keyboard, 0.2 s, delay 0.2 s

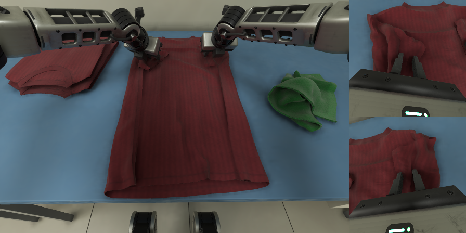R 140 336 583, -5 77 64, 100 0 8, 27. L -81 337 561, 22 76 61, 94 0 -35, 25. Base. Head 0 52. Camera 1156, 0 79 62, 100 0 0

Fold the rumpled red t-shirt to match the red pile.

R> x7 L> a1 r1 x6
